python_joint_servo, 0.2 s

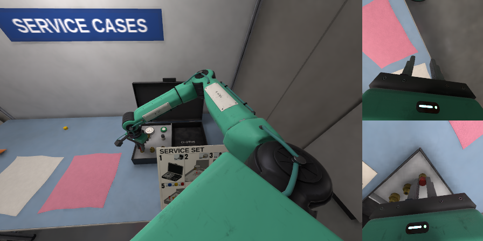R joints 91 32 -113 99 -93 68 -47, 573 -135 73, 0 0 -100, 91 42 0, 19. L joints 112 62 -120 109 -83 77 -119, 545 359 210, 1 0 -100, -30 95 -1, 40. Torso joints 719. Base. Head -40 43. Camera 119 -52 666, 56 -47 -68, -64 -76 0
right.servo_j([1.582, 0.553, -1.970, 1.723, -1.625, 1.180, -0.821])
right.gripper.move(0.019)
left.servo_j([1.963, 1.075, -2.091, 1.898, -1.454, 1.343, -2.075])
left.gripper.move(0.040)
torso.move(0.719)
base.move(0.000, 0.000, 0.000)
head.move(-0.700, 0.751)

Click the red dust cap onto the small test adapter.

right.servo_j([1.587, 0.553, -1.969, 1.726, -1.625, 1.185, -0.818])
right.gripper.move(0.011)
